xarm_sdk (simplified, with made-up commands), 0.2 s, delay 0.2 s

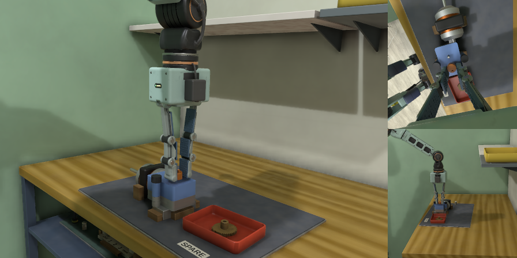R 499 143 97, 0 0 -100, 100 -2 0, 22. Base. Camera 95 -313 288, 68 71 -19, 72 -69 3
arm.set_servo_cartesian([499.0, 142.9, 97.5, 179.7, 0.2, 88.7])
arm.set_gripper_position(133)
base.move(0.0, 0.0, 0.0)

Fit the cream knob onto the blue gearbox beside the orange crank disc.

arm.set_servo_cartesian([498.9, 143.4, 95.6, 179.9, 0.3, 88.7])
arm.set_gripper_position(226)
